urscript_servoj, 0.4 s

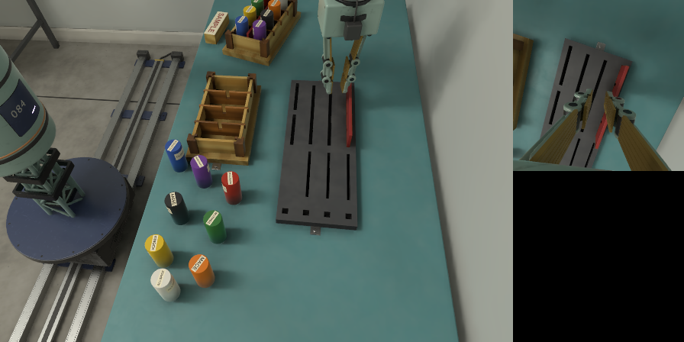R joints -5 59 63 0 58 84, 1025 84 87, -1 0 -100, 98 20 -1, 27. Torso joints 155. Camera 968 -684 775, -13 56 -82, 99 14 -5
servoj([-0.0849, 1.0327, 1.1017, -0.0012, 1.0181, 1.4586])
rq_move(216)
set_torso([0.155])

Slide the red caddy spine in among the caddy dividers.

servoj([-0.0851, 1.0950, 0.9631, -0.0058, 1.0779, 1.6406])
